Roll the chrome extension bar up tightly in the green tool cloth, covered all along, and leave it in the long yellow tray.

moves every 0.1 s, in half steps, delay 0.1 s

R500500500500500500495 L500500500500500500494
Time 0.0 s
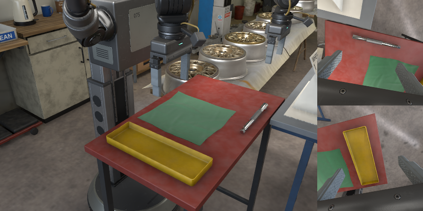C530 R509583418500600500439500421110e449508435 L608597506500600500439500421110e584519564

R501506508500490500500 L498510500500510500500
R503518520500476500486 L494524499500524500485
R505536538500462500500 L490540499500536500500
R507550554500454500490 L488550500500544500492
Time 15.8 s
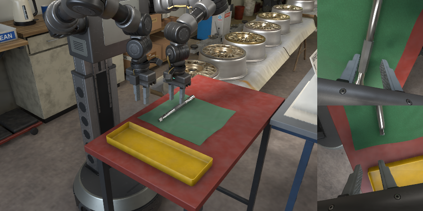C530 R485637497501600499577499437033e454531457 L520650525501600499423501564042e559554562

R515550581497500496500 L491500612497500496500
R513546571497500496500 L492500604497500496500
R509536555 L493502584498500498500
R505526540500502498500 L494500559500500498500
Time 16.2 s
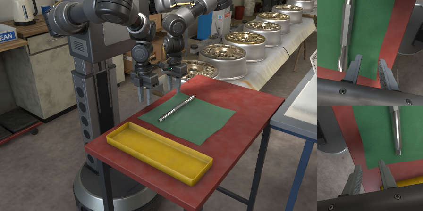C530 R488647512503600497577496436033e470539467 L518649545503600497423504564034e564551569

R503514520 L496500531
R501506506500500498500
hold
L500500500
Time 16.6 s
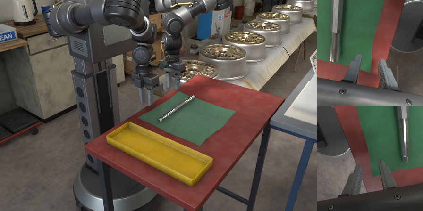C530 R488649516504600497577495436033e476542471 L518649551504600497423505564034e565551570

hold
R502506500 L500508502
R504520497e506512501 L500520500
R505532495 L502534498500500498500
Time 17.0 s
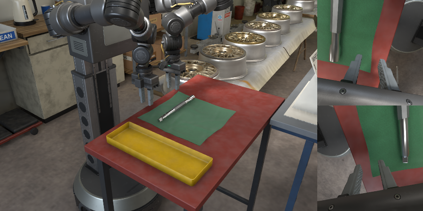C530 R489650516504600497577495436033e476543471 L518650551504600497423505564034e565551570

R505540495498500498500 L502540498
R503540496 L502540498
R502536498 L500536500498500500500
R500530500 L500530500
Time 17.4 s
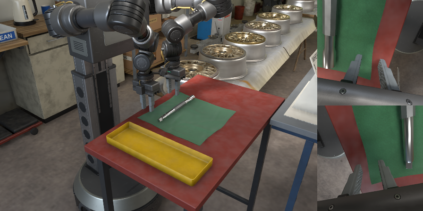C530 R489657515504600496577494436033e478548471 L518657551505600497423506564034e565558568

R500528500 L498528500
R500522500 L500520500
L500514500
L500514500
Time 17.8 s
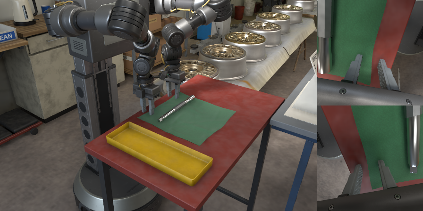C530 R489661515504600496577494436033e478553471 L518661551505600496423506564033e566562568

hold
hold
R504512497500500498489 L502514498500500498489
R505512495500500498477 L505512495500500498477
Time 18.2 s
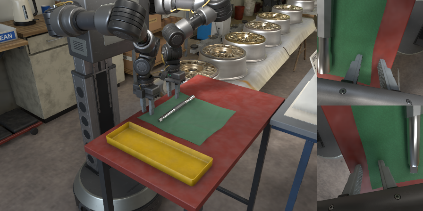C530 R489661515504600496577495436033e478553471 L518661551504600496423505564033e566562569

R509512493 L507512493
R515512488497500496472 L515512488498500498472
R516512486 L517512488
R511512489 L513512492
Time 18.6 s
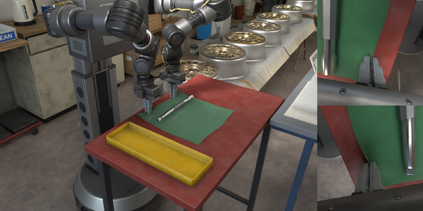C530 R490661515505600497577494436002e478553470 L519661550504600496423506564004e566562569

hold
R503510494 L508512497
hold
hold
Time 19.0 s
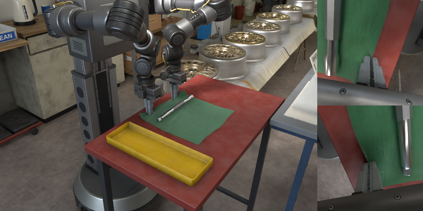C530 R491661514505600496577493436002e477553470 L519661550505600496423506564003e566562569

hold
L504510499
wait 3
R505496491503502506500 L507496495505500505500
R510480487508502513500 L513480490510500511500e515478522
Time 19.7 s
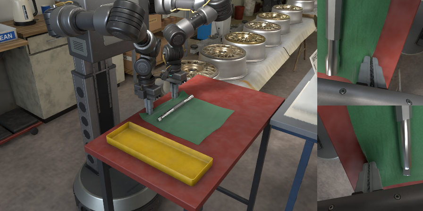C530 R491661514505600496577494436002e477553470 L520660549505600496423506564003e566562569

R520460481515500518500 L520460485514500516500e521462534
R523444479519500524500 L526444480517500522500e521454540
R533438473522500525500 L535438473522500525500
R542446464522500527500 L544444464522500527500
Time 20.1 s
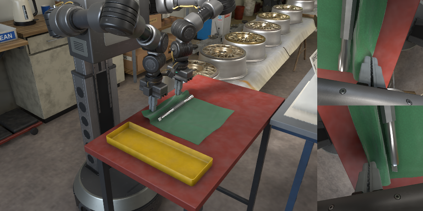C530 R495653510493600506576510436002e473548466 L524652546493600506424491564001e570556575

R554466454524500529500 L553464457524500529500
R558486450524500531500e527508525 L558482452524500529500
R556506452524500531500 L558502452524500529500
R551520457522500527500 L553518459524500525500
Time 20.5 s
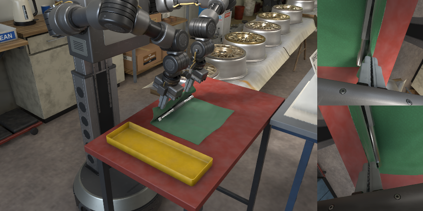C530 R505647502474594522572534440002e472546466 L534646538474594521428467561001e571552577

R540534466519500524500 L542532468521500523500
R531542476517500520500e558572555 L531540474517500520500
R518544483512500515500e544574545 L520542483512500515500
R511540490508500511510e536564540 L515538488510500511510
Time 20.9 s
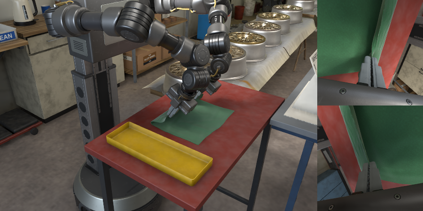C530 R512653496460585534566552446002e483555476 L541652532460586533434448555001e563559566

R509524493e523542533 L511524492
R511510490500500502522 L511510490502500502522
R513500490 L513500490
R513500490 L513498488
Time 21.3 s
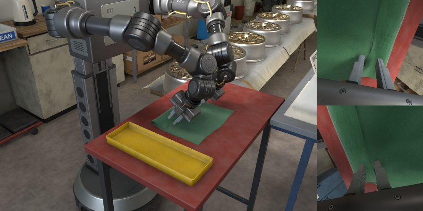C530 R514657494457583536564556447024e488565483 L543656530457583536437444553023e557564559

R515492488497500496500 L516494486497500496500
R520484483493500491500 L520488483493500491500
R531472474488500483500 L533478473488500483500
R544466464483500480506 L546472464483500478506
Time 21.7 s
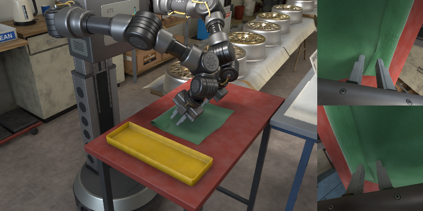C530 R518655491460585534566552445024e489564484 L547654527460585534435448555023e555564557

R554470454478500475500 L556476452478500475500
R562480449476500473511 L562484447476500473508
R567490445476500473500 L569492444476500473500
R571494442476500473506e504508501 L571494440476500473506
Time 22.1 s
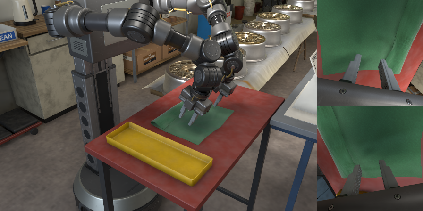C530 R528650483475594521572533440037e488558482 L557650518475594521428467561036e556558559

R569496442478500473500 L569496442478500473500
R564496447480500474500 L562496447478500475500
R551498457483500480500 L549498459483500480500
R536498471488500485500 L534498471488500485500
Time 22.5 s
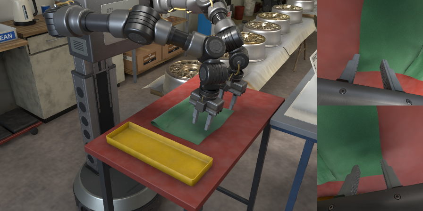C530 R541649472491599508576512436043e488559483 L570649507491599507424488564042e556557558

R518498485493500493500 L520500485
R507498495497500496503 L507500493497500496503
hold
hold
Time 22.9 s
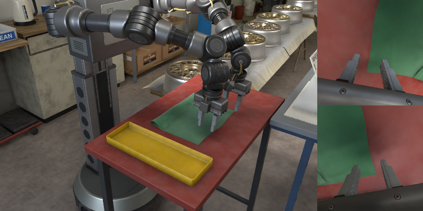C530 R544649469496600504577506436043e489560484 L574649505496600504423494564042e555558558

hold
R500500500
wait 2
R498514500500500500493 L496512503500500500493
R498528502500500500487e502530502 L495526505500500500487
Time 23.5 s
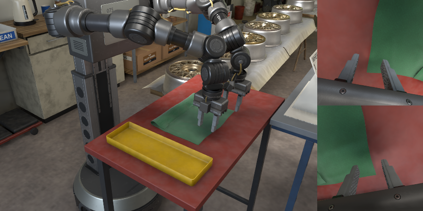C530 R544649469496600504577506436046e489560483 L574649505496600504423495564045e555558558

R498540502 L493540507
R500542502500500502500 L495542505500500502500
R500538500 L496538503e500538498
R498534502 L498532502e499540496
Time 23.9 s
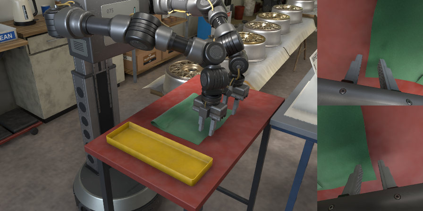C530 R544655469495600504577506436033e489566484 L573655506495600504423494564032e556562559

R498528500 L500528502e497532496
R498526500500500500489 L498526502500500500489e498522498
R498518502 L496518501e500512500
R495514505500500500478 L494514503502500500478
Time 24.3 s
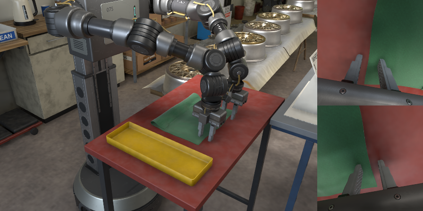C530 R544661469495600504577506436032e490570486 L573661506495600504423494564032e556567558

R493514505 L491512505502500502500
R487512512503500504480 L487512510502500502487
R489512508502500502500 L489512508
R493514507 L497512506
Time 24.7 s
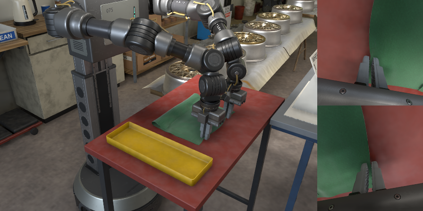C530 R543661470496600503577505436004e489569484 L571661506496600503423495564002e557567559

R494514503 L499512504
hold
R496512501
hold
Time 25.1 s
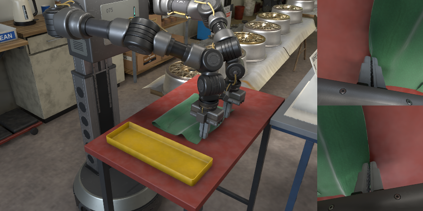C530 R542661471496600504577505436004e488568482 L571661507496600503423495564002e558567560

hold
R494496503 L497494504
R491476507 L491476509
R483444512 L485446512500500500500
R476418519498500500500 L478420519
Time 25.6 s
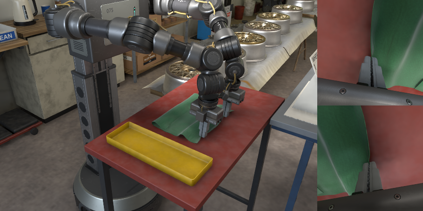C530 R542659472496600504577506436002e487566481 L570659508495600504423494564002e559565561

R465400527498500498500 L469404526498500498500
R456400536497500496500 L460404534497500496500
R449404541497500494500e444416455 L451408541497500496500e527426553
R442410546497500494500e443418463 L446414546497500496500e521424552
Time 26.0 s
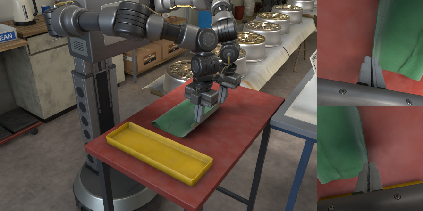C530 R536642476497600502577504436002e480552473 L565643512497600502423496564002e564553568

R435420555497500496500e446416475 L436424553497500496500e511420551
R426430562498500498500e449426483 L429434560497500496500e506428546
R418446569e455442484 L422446567e506444542
R412458570e459460481 L416458570e507462537
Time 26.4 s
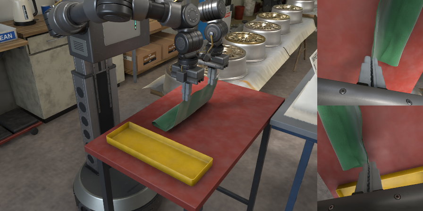C530 R524627486500600500577500436002e469537467 L553628522500600500423500564002e567538578

R411476574503500504500e468476484 L413476572503500504500e506476527
R407492575505500505500e476488487 L411492572505500505500e504488516
R407512577507500509500e489504489 L411510574507500509500e505502505
R409526577510500513500e501516492 L413526572510500511500
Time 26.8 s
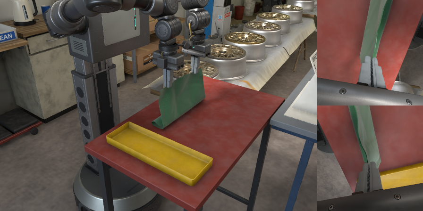C530 R508621500500600500577500436002e462531464 L537622535500600500423500564002e568532584

R413544572512500513500e511534492 L416544570510500511500
R422556567512500513500e520544495 L424554563510500511500
R431568558510500513500 L431566556510500511500
R438576551510500513500 L440572548508500511500
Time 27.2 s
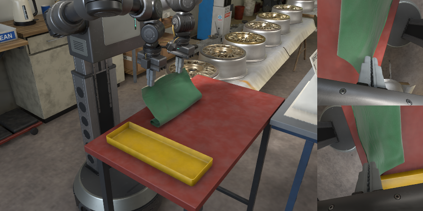C530 R491628513493600506577509436002e464536462 L522629548494600505424492564002e569537581

R451572541507500509500 L453568539505500507500
R462566531507500507500 L466562529505500505500
R473560522 L473558522504500503500
R478558517503500504500 L478556517503500504500
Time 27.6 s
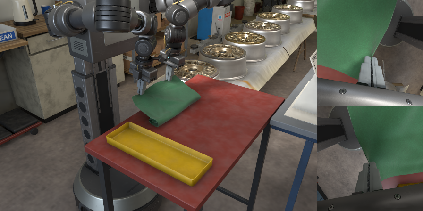C530 R481641522486598511576517437002e469548462 L512642556489599509424485563002e569549576

R484552514 L483552512503500504500
R487544512502500502510 L489542510502500502510
R491524507 L493522507
R493504505502500502520 L493502507500500500522
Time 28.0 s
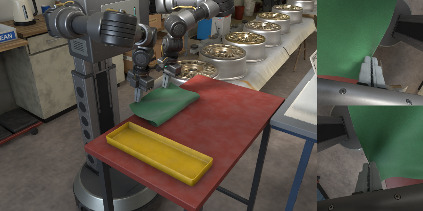C530 R478652525485598512575520437004e472558463 L509652559486598511424482563002e569559573

R494490503500500500500 L493490505
R497486504 L496486503
R506482497495500495500 L507482495496500497500
R520476485493500491500 L518476485493500491500
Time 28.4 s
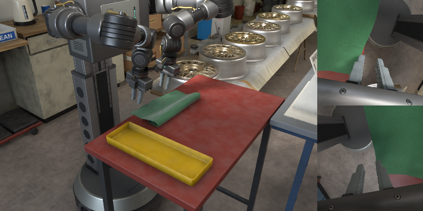C530 R477651525484598513575520437024e472559463 L507651560487598511424482563024e569559572

R538466467486500484500 L536468471488500483500e494450501
R554462452483500480517 L551464457483500480517e493442505
R573470440486500484500 L569472442486500484500
R584486432493500491530e480476488 L580484435493500491530
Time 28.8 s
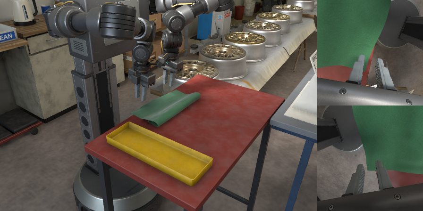C530 R483646520494600505577508436024e472551464 L513646555495600504423494564024e568551573

R589498428495500495500 L586496430
R584502430497500494517 L582502433498500498508
R563502445 L564504447
R545500460497500496500 L544500464
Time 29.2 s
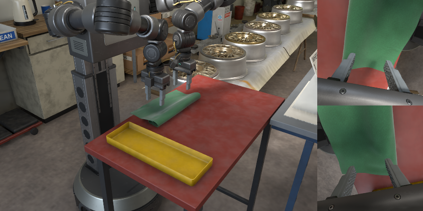C530 R499644507498600501577502436061e468548462 L529644542499600501423499564060e570549578

R524500481 L522498481
hold
R500500500
hold
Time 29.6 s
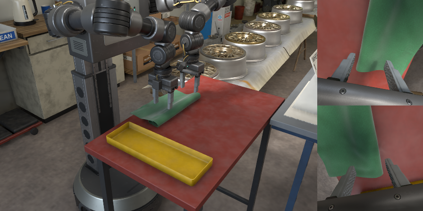C530 R505644502500600500577500436061e468549461 L535644537499600500423499564060e571549579

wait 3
L498500500
hold
hold
R500516500500500500503 L502514498500500500496
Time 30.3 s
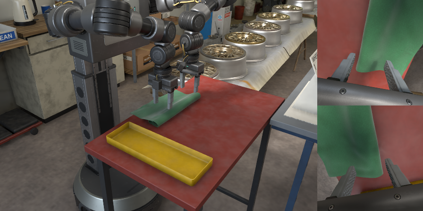C530 R505644502500600500577500436061e468549461 L534644537500600500423500564060e571549578

R500532502500500500505 L505528495500500500493
R498550502 L507546495
R500556500 L507552495e501532492
R500554500 L504552497
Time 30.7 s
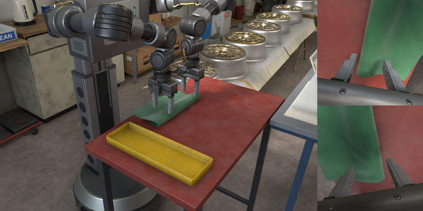C530 R505651502500600500577500436066e469553461 L535650536500600500423500564053e571553578

R500544500500500500485 L502542500500500500491
R502528498 L500528500
R505514495500500500474e504502503 L500518500500500500494
R507506495e505498505 L502514498
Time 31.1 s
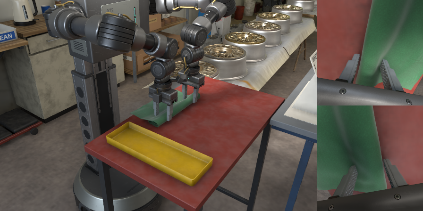C530 R505658502500600500577501436048e470560461 L536657536499600500423499564038e571559576

R505508495500500500494 L502514500500500498497
R504510497 L502512500
R504510497500502500493 L502508500500500500493
R502510498 L502508500
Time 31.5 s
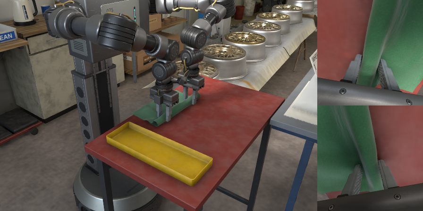C530 R506659501499600500577501436029e471560462 L536660536500600500423500564030e571560575

R502506498500500498490 L502506500500500500490
R502502498500500498490 L500504500500500500490
R500502500500500500490 L502504500500500500490
R500500500498500500490
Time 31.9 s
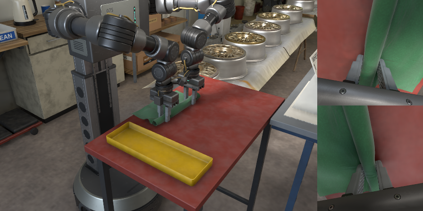C530 R506660501500600501577500436024e471561462 L536660536500600500423500564029e571561575

R500500500498500500490
hold
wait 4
R504484497 L504486497
R505462495 L505464495
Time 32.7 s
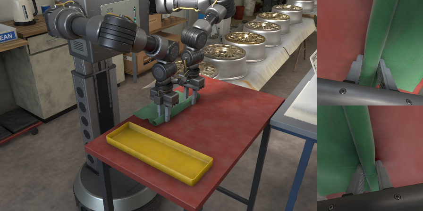C530 R506660501500600500577500436024e471561462 L536660536500600500423499564029e571561576

R513428488 L513430490500500498500
R516406486500500498500 L517404488497500496500
R523386479495500495500 L524388481495498495500e495410521
R529384476493500493500 L531384476495498493500
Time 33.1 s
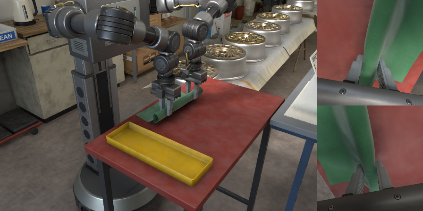C530 R509649499500600500577500436024e469553461 L538649534500600500423501564029e571553577

R538388467493500493500e482416515 L540386466495500491500
R547398459493500491500e484426516 L547394461493500491500
R562412447490500487500e488440518 L560412450490500487500e477432511
R573430440486500484500e498458518 L573430440488500483500e472440502
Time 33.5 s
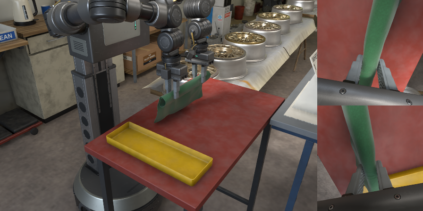C530 R516628493505600496577493436024e465537463 L545628528505600495423507564029e569537581

R584452430483500482500e509476519 L586450430485500482500e473458492
R589468426483500480500e515492518 L591466425483500482500e482482486
R595486423483500480500e520506515 L595486423483500480500e491508479
R589502426483500480500e524518513 L589502428483500480500e499528476
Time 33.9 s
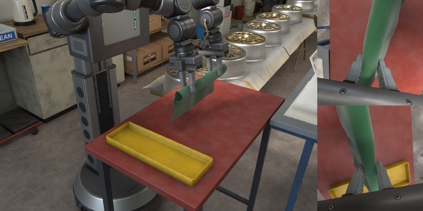C530 R530618481516598487575479437024e466532467 L560618516516598487425520563029e564529580

R551538457485500482500e516532498 L551536459485500482500
R505570493488500485500e506544483 L505568495488500485500
R464584529495500493500e499546478 L464582531495500495500
R442578546500498502500e500540482 L442578548502500502500
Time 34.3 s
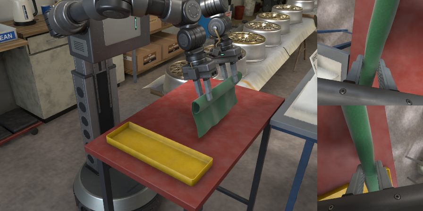C530 R542624472526594478572465440024e470537467 L571623506527594478428535560029e565535577

R433574555505498507500e500538486 L433574557507500507500
R433570555507500509500e502538488 L433570557509500509500
R435568555512500513500e503538490 L435566555512500515500
R440562550514500516500e505536493 L440562550515500518500
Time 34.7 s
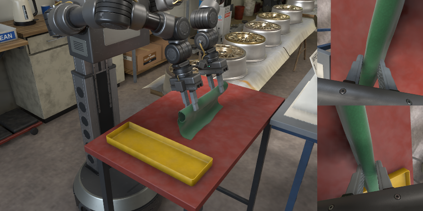C530 R530638481524595479573468439024e470544464 L560638516524595480427532561029e568543577

R442558546517500520500e508538497 L442558548517500520500
R444558548517500522500e505542493 L444558548517500522500
R446554546519500522500e503542494 L446554546517500522500
R447550543517500522500e506540497 L447550543517500522500
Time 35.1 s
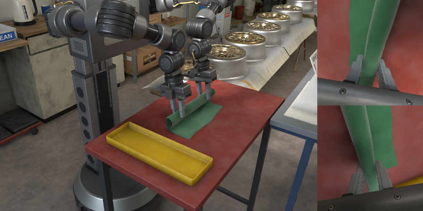C530 R519650490512599489576484437024e471552463 L549650525513599489424516563029e569550576

R453538539515500518500e504532497 L453538539517500518500
R460526534512500515500e502524498 L458528534514500514500
R466518529512500513500e500518498 L464518531512502513500
R469512524510500511500e500516500 L469512526510502513500
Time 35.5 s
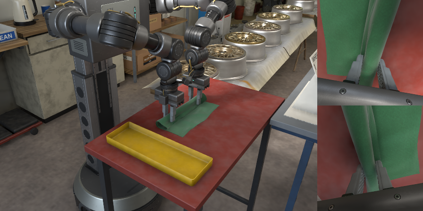C530 R510658498500600500577500436024e471558462 L540658532500600500423500563029e570557575

R480506517507500507500e500508500 L480506517
R491504507503500504511 L491506507503500506510
L496506503500500502507
R500500500500498500522 L498504500500500502514
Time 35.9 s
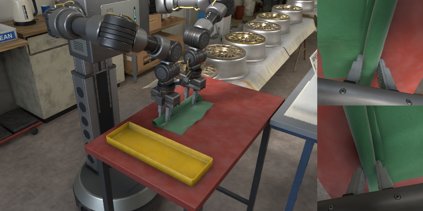C530 R506660501495600504576507436023e471560462 L536659536495600504423493564031e570559575

R500498500 L500498500
R500496498 L502494500
R502484498 L504482499
R503468496 L506468497500500498500
